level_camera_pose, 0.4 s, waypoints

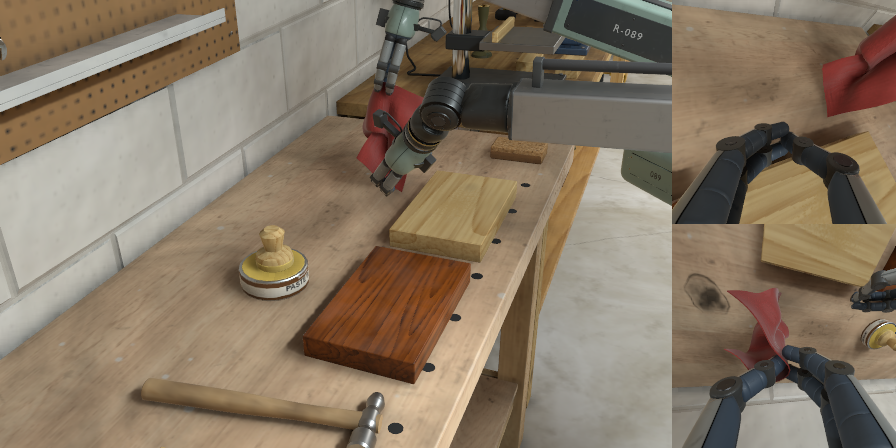R 73 406 1314, -29 95 -13, -18 -19 -97, 0, tips 0 -7 145, 12 6 147, -12 4 147. L 64 522 1129, -31 75 58, 69 -24 68, 0, tips 0 5 143, 12 -3 145, -12 -2 145. Camera 615, -2 47 88, 100 5 0
R518601579471595487482481403000t500500500i500500500m500500500 L516631532469575558569476568000t500500500i500500500m500500500

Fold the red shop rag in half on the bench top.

R514593582488599502461497408000t500513494i500489495m500489495 Lt500502500i500499500m500499500
